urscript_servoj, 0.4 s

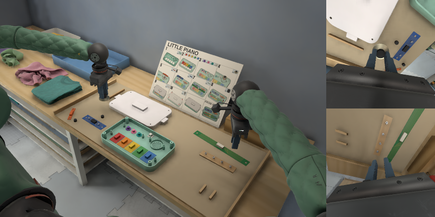R joints 115 56 -111 109 102 -85 105, 737 -314 130, 0 0 -100, 82 58 0, 20. L joints 120 63 -118 122 -79 82 -16, 640 321 99, 0 0 -100, -95 -32 0, 23. Torso joints 459. Camera 33 -596 802, 60 54 -59, 67 -74 1
servoj([2.0038, 0.9747, -1.9404, 1.8960, 1.7872, -1.4860, 1.8265]) # right
rq_move(209) # right
servoj([2.0911, 1.0913, -2.0555, 2.1285, -1.3874, 1.4372, -0.2782]) # left
rq_move(202) # left
set_torso([0.459])

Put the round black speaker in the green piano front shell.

servoj([2.0038, 0.9755, -1.9404, 1.8976, 1.7865, -1.4850, 1.8272]) # right
servoj([2.0621, 0.9238, -2.0196, 2.1537, -1.3569, 1.3727, -0.1028]) # left
rq_move(255) # left
